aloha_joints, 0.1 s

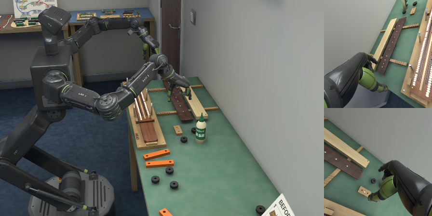R joints 87 46 -62 86 64 -84 32, 601 -270 164, 0 -1 -100, 100 4 0, 58, tips 15 -3 124, 15 95 126, 6 44 75, -10 40 66, -22 39 60. L joints 113 56 -100 92 105 -62 -3, 540 241 170, 0 0 -100, -79 62 0, 52, tips 16 -1 125, 15 -92 126, 7 -44 74, -10 -40 66, -21 -39 60. Torso joints 335. Base. Camera 276 -1684 916, 15 86 -48, 99 -17 0
[1.977, 0.973, -1.748, 1.602, 1.829, -1.080, -0.047, 0.54, 0.016, -0.001, 0.125, 0.015, -0.092, 0.126, 0.007, -0.044, 0.074, -0.010, -0.040, 0.066, -0.021, -0.039, 0.060, 1.512, 0.806, -1.089, 1.498, 1.119, -1.463, 0.560, 0.60, 0.015, -0.003, 0.124, 0.015, 0.095, 0.126, 0.006, 0.044, 0.075, -0.010, 0.040, 0.066, -0.022, 0.039, 0.060, 0.335, 0.000, 0.000, 0.000]

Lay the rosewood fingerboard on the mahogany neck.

[1.969, 0.925, -1.788, 1.590, 1.708, -1.026, 0.155, 0.53, 0.016, -0.003, 0.125, 0.015, -0.089, 0.126, 0.007, -0.044, 0.074, -0.010, -0.041, 0.065, -0.021, -0.039, 0.060, 1.497, 0.761, -1.102, 1.473, 1.086, -1.444, 0.585, 0.49, 0.015, 0.005, 0.124, 0.015, 0.091, 0.125, 0.006, 0.043, 0.075, -0.010, 0.040, 0.066, -0.021, 0.039, 0.060, 0.335, 0.000, 0.000, 0.000]
